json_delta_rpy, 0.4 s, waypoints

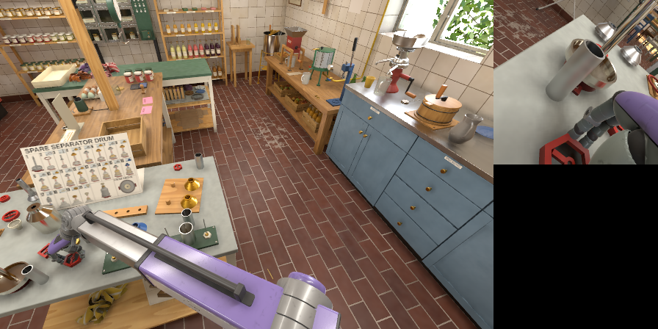R 713 453 19, 0 0 -100, 34 94 0, 49, tips 16 14 122, 24 78 123, 6 78 123, -9 30 75, -17 31 67. Base. Camera 25 125 833, 61 -43 -67, -57 -82 0

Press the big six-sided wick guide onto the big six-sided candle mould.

{"arm": {"position": {"x": 0.1, "y": -0.5, "z": 39.7}, "grip": 0.37, "thumb": {"thumb_x": 1.9, "thumb_y": 30.2, "thumb_z": -8.0}, "index": {"index_x": -1.3, "index_y": -16.2, "index_z": -2.1}, "middle": {"middle_x": -0.8, "middle_y": -17.3, "middle_z": -4.9}, "ring": {"ring_x": 0.1, "ring_y": -1.7, "ring_z": -6.1}, "little": {"little_x": 1.5, "little_y": -1.3, "little_z": -5.3}}, "base": {"forward": 0.0, "left": -0.2, "turn_left": 0.0}}
